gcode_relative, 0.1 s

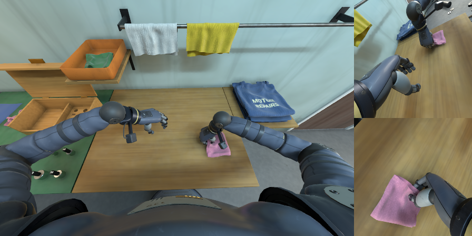R 390 -210 823, 0 -49 -87, 9 87 -49, 0, tips 15 42 122, 21 57 125, 4 56 124, -13 53 122, -27 55 109. L 407 72 973, 5 -9 -99, -44 89 -10, 44, tips 15 -17 124, 21 -76 125, 4 -76 125, -12 -77 121, -27 -79 109. Base. Head -3 54. Camera 123 -4 1454, 58 -3 -81, -5 -100 0

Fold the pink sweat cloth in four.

T1 G91 G1 X0.0 Y0.0 Z0.9
T1 M100 (thumb) -0.5 -4.6 2.0
T1 M100 (index) -0.3 2.1 1.1
T1 M100 (middle) -0.1 1.5 0.6
T1 M100 (ring) 0.0 2.6 0.0
T1 M100 (little) -0.6 3.0 0.0
T2 G91 G1 X0.0 Y0.0 Z0.0 A0.0 B0.0 C0.0 S44.4
